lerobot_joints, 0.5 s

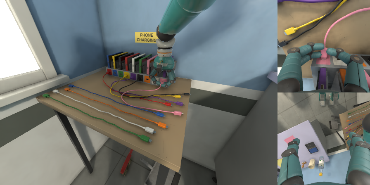R joints 117 52 -54 97 120 -115 -8, 360 -92 447, 0 0 -100, 0 100 0, 126, tips 0 -75 146, 12 74 147, -12 74 147. L joints 100 -6 123 70 -87 -69 -119, 567 310 21, 7 0 -100, -32 95 -2, 7, tips 0 15 129, 12 -7 130, -12 -13 130. Torso joints 477. Base. Head 46 31. Camera 170 64 254, 60 62 -52, 72 -70 0
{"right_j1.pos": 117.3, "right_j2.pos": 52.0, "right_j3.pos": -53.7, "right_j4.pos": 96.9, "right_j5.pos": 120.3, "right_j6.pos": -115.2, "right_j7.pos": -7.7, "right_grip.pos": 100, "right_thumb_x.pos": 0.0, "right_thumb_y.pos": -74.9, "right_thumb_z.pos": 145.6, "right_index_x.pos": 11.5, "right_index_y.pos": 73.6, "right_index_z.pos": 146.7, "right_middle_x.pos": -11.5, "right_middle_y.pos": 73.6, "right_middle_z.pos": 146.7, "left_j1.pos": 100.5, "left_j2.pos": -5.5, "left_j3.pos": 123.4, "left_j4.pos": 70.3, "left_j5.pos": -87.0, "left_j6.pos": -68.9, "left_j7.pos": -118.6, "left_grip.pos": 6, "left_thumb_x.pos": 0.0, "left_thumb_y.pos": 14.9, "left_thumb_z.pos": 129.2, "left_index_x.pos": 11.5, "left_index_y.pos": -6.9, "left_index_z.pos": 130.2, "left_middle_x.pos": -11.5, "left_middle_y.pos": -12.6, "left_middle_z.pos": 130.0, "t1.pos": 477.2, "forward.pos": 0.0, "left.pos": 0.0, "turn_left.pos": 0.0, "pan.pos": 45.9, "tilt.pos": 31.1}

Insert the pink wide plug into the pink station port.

{"right_j1.pos": 117.2, "right_j2.pos": 51.8, "right_j3.pos": -53.9, "right_j4.pos": 96.5, "right_j5.pos": 120.0, "right_j6.pos": -115.3, "right_j7.pos": -8.0, "right_grip.pos": 100, "right_thumb_x.pos": 0.0, "right_thumb_y.pos": -74.9, "right_thumb_z.pos": 145.6, "right_index_x.pos": 11.5, "right_index_y.pos": 73.6, "right_index_z.pos": 146.8, "right_middle_x.pos": -11.5, "right_middle_y.pos": 73.6, "right_middle_z.pos": 146.8, "left_j1.pos": 99.9, "left_j2.pos": -4.8, "left_j3.pos": 123.0, "left_j4.pos": 68.6, "left_j5.pos": -86.4, "left_j6.pos": -67.8, "left_j7.pos": -118.0, "left_grip.pos": 0, "left_thumb_x.pos": 0.0, "left_thumb_y.pos": 2.8, "left_thumb_z.pos": 121.3, "left_index_x.pos": 11.5, "left_index_y.pos": 2.5, "left_index_z.pos": 124.0, "left_middle_x.pos": -11.5, "left_middle_y.pos": -2.5, "left_middle_z.pos": 124.6, "t1.pos": 477.3, "forward.pos": 0.0, "left.pos": 0.0, "turn_left.pos": 0.0, "pan.pos": 45.8, "tilt.pos": 31.0}
